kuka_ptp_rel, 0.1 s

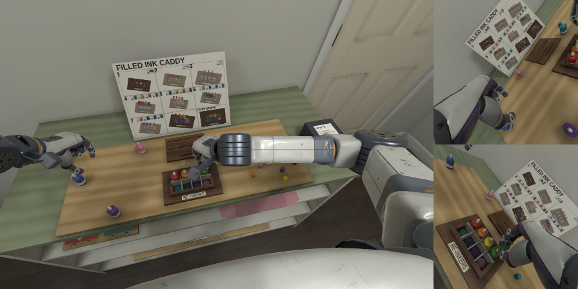R joints 52 39 -79 124 25 -72 60, 459 -48 907, 6 3 -100, 90 43 6, 6, tips 15 35 124, 25 55 125, 6 56 125, -10 43 56, -22 42 51. L joints 56 75 -67 118 64 -50 22, 501 292 964, 0 0 -100, -91 42 0, 24, tips 15 -19 124, 15 -74 126, 6 -43 74, -10 -40 66, -22 -40 59. Torso joints 745. Base. Camera 122 -16 1449, 59 -13 -80, -22 -98 0

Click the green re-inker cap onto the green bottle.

R: PTP_REL {A1 -0.40, A2 -0.09, A3 -0.16, A4 -0.41, A5 -0.50, A6 0.42, A7 0.01}
R: GRIP(0.0)
R: SET_thumb({thumb_x 1.0, thumb_y 0.7, thumb_z -0.5})
L: GRIP(24.5)
